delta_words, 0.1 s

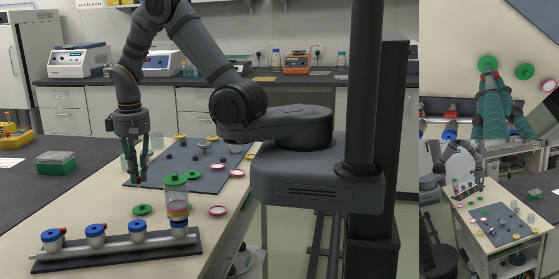R -234 457 1083, -1 100 1, 56 0 83, 19. Base. Camera 564, -2 31 95, 100 6 0

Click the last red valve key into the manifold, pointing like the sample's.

R right 8 up 7 near 51 cw 6 close 9 B500500500
